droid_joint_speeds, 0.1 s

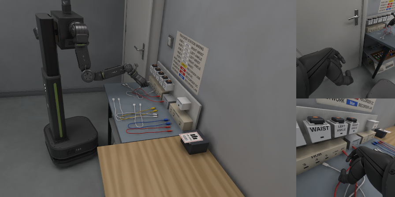R joints -3 18 20 104 -2 -63 73, 485 -457 80, 51 14 -85, 27 -96 0, 14, tips 14 21 91, 14 58 92, 5 37 62, -8 34 56, -18 33 50. L joints -49 39 44 131 93 -69 -8, 272 317 180, -14 -51 -85, -97 26 0, 15, tips 14 -20 90, 14 -58 91, 6 -37 62, -8 -34 56, -18 -33 50. Torso joints 780. Base. Camera -400 -1718 843, 52 70 -49, 83 -54 10

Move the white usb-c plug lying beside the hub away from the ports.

[0.52, 0.01, -0.14, -0.83, -0.20, 0.33, 0.07, 0.83, 0.000, 0.000, 0.000, 0.000, 0.000, 0.000, 0.000, 0.000, 0.000, 0.000, 0.000, 0.000, 0.000, 0.000, 0.000, 0.00, 0.00, 0.00, -0.01, 0.01, 0.00, -0.01, 0.82, 0.000, 0.000, 0.000, 0.000, 0.000, 0.000, 0.000, 0.000, 0.000, 0.000, 0.000, 0.000, 0.000, 0.000, 0.000, 0.000, 0.000, 0.000, 0.00]
